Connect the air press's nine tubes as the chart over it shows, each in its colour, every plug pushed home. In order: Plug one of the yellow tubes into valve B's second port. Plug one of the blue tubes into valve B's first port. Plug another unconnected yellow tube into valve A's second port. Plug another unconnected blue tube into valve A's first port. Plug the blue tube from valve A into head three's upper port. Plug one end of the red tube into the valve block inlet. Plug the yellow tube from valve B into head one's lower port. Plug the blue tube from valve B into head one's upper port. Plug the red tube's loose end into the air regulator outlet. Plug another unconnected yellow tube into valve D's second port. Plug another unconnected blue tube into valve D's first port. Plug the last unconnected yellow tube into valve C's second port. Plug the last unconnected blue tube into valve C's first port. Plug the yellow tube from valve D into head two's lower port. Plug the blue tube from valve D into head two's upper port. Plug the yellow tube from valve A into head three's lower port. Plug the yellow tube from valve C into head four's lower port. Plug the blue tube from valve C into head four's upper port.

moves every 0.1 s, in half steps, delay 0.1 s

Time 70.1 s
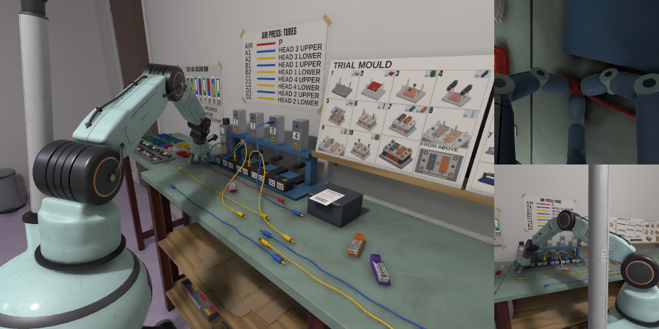C520 R441607567487585551521553418012t500483632i512506632m490506632e437510462

Ri495498497
R500498500t500503499
R498490502i494498497m505497496
R492472510t500503499i494497496m506497496
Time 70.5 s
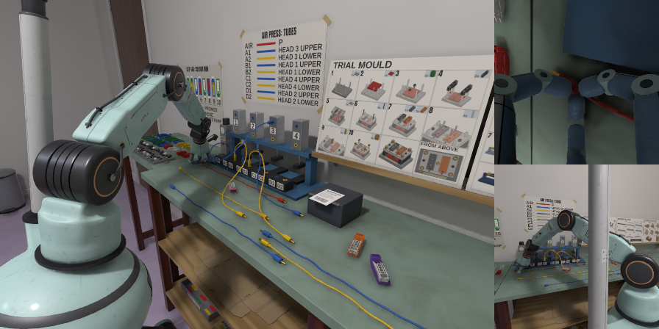C520 R441606567487585551521553418007t500487631i509505631m491505631e437510462

R487460517t500503499i494497496m506497496
R488472512t500503499i493497496m507497496
R494490506t500503499i492497496m508497496
Rt500503499i492497495m508497495
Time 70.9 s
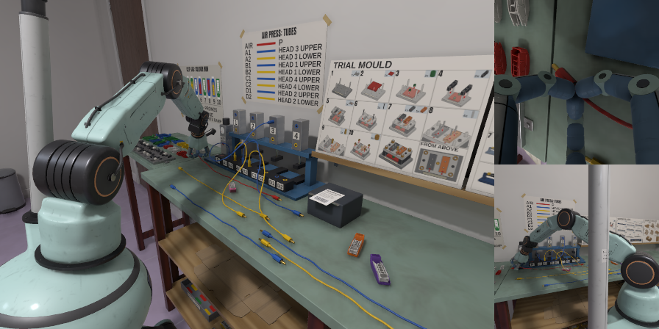C520 R439601570487585551521553418002t500490629i508503631m492503631e436509461

Rt500503499i491497494m509496494
Rt500504499i490496493m510496493
R500496500t500504498i489496492m511495492
R502478500500496496500t500505498i488495492m512495492
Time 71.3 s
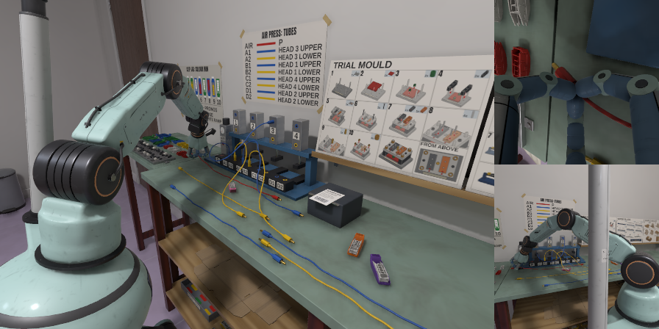C520 R439600570487585551521553418001t500491629i508503632m492503632e436508461

R502454498498490490500t500505498i487495491m512494491
R504436496495478478500
R508430496495464464500t500506497m513494490
R510434494492456458500
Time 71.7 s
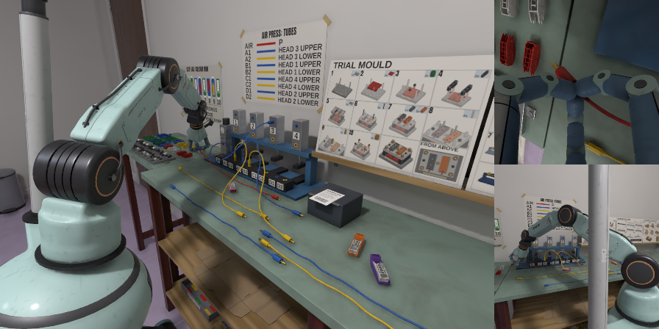C520 R440588569493588547542546422001t500492630i508503632m492503632e434503459

R512442492490456456500
R516450489490456456500i486494490
R517454485490456456500
R519460483488456458500
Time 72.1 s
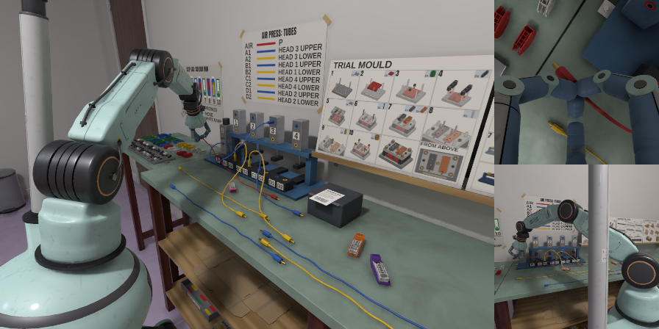C520 R444577566507591541578520441001t500492630i508503633m492503633e431498457

R523464481488456458500
R525470479488456458500
R527474477486456457500
R529480477486456457500
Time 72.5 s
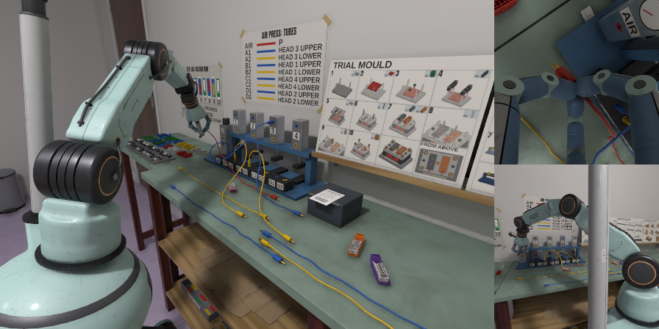C520 R450570561523590538595488470001t500492630i508503633m492503633e429493454

R533484477486458459500
R537492476486458459500
R541502478484458457500
R541518482484458457500
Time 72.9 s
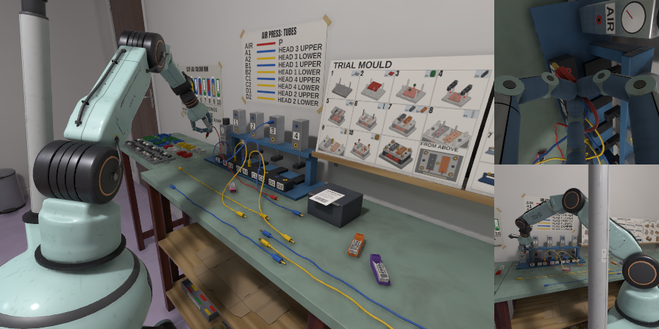C520 R459568556541583539588453509001t500492630i508503633m492503633e429489450

R540534490484458457500
R536548499484460457500
R532558505486462459500
R524556509489472470500
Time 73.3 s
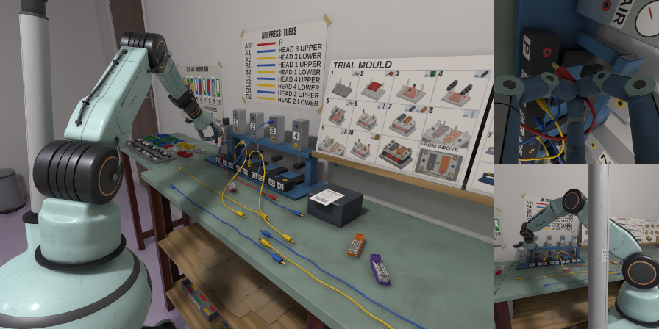C520 R467577555552574544565433536001t500492630i508503633m492503633e430491452

R516544509493486484500
R508526506498494492500
hold
hold
